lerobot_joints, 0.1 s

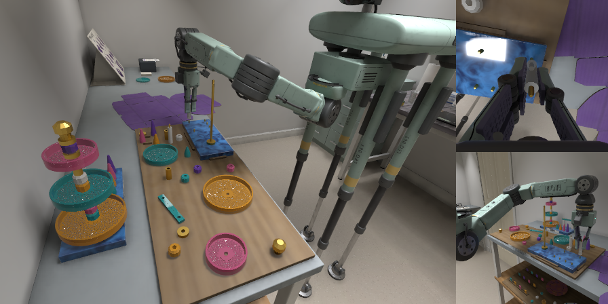R joints -21 112 81 99 67 95 88, 636 -264 102, 0 0 -100, 18 -98 0, 12. Torso joints 597. Base. Camera 836 596 450, -35 -77 -53, -93 37 7
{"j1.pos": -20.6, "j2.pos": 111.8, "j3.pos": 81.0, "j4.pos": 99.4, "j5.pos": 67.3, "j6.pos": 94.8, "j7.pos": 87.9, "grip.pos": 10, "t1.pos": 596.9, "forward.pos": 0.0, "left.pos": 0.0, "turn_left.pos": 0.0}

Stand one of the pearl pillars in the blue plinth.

{"j1.pos": -20.6, "j2.pos": 111.6, "j3.pos": 81.2, "j4.pos": 99.4, "j5.pos": 67.5, "j6.pos": 94.7, "j7.pos": 88.1, "grip.pos": 0, "t1.pos": 596.9, "forward.pos": -0.1, "left.pos": 0.1, "turn_left.pos": 0.0}
